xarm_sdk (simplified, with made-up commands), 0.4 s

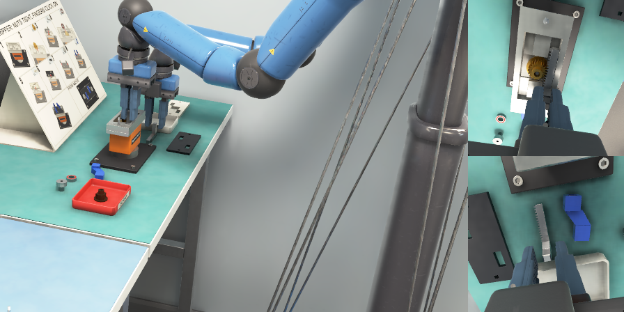R 529 -149 901, 0 0 -100, 100 -1 0, 24. L 545 27 980, 0 0 -100, -100 1 0, 8. Base. Camera 120 1462 1541, 11 -91 -39, -98 -17 12
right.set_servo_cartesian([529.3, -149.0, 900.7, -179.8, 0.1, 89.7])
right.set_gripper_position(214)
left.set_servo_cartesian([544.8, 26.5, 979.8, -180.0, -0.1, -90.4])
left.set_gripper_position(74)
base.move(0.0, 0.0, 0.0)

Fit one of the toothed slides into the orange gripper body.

right.set_servo_cartesian([529.7, -149.1, 892.6, -179.9, 0.0, 89.7])
left.set_servo_cartesian([544.5, 25.7, 979.0, -180.1, -0.1, -90.3])
left.set_gripper_position(0)
